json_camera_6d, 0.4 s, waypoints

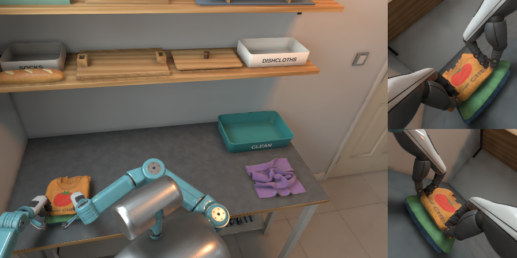R -490 339 1236, -24 60 76, -46 -76 45, 0, tips 16 37 126, 21 52 126, 2 52 126. L -611 346 1216, -3 57 82, 0 82 -57, 1, tips 17 -38 126, 22 -54 126, 5 -54 125. Base. Camera 1950, 7 -76 -64
{"right": {"position": [-0.490, 0.339, 1.236], "rotation": [-0.852, 0.242, -0.464, -0.463, -0.762, 0.452], "gripper": 0.000, "thumb": [0.016, 0.037, 0.126], "index": [0.021, 0.052, 0.126], "middle": [0.002, 0.052, 0.126]}, "left": {"position": [-0.611, 0.346, 1.216], "rotation": [1.000, 0.013, 0.027, 0.005, 0.821, -0.571], "gripper": 0.001, "thumb": [0.017, -0.038, 0.126], "index": [0.022, -0.054, 0.126], "middle": [0.005, -0.054, 0.125]}, "base": [0.000, 0.000, 0.000]}

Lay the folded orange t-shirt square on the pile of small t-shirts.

{"right": {"position": [-0.488, 0.338, 1.236], "rotation": [-0.848, 0.247, -0.469, -0.470, -0.760, 0.449], "gripper": 0.000, "thumb": [0.020, 0.076, 0.106], "index": [0.018, 0.026, 0.113], "middle": [0.005, 0.038, 0.118]}, "left": {"position": [-0.609, 0.347, 1.214], "rotation": [0.999, 0.007, 0.034, 0.013, 0.821, -0.571], "gripper": 0.000, "thumb": [0.020, -0.077, 0.106], "index": [0.019, -0.029, 0.114], "middle": [0.005, -0.043, 0.119]}, "base": [0.000, 0.000, 0.000]}
